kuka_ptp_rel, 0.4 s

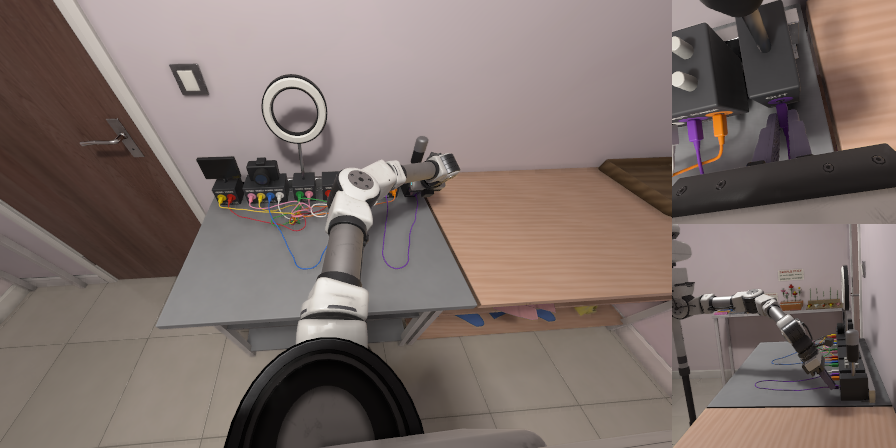R joints 7 93 107 60 109 65 -73, 895 -380 849, 53 -1 -85, -3 -100 0, 12. Torso joints 622. Base. Camera 248 -7 1412, 67 -6 -74, -9 -100 0

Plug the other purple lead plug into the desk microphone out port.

PTP_REL {A1 0.95, A2 -0.63, A3 -0.22, A4 -2.92, A5 -0.49, A6 -0.54, A7 1.96}
GRIP(0.0)
SET_base({forward -0.3, left 0.1, turn_left 0.00})
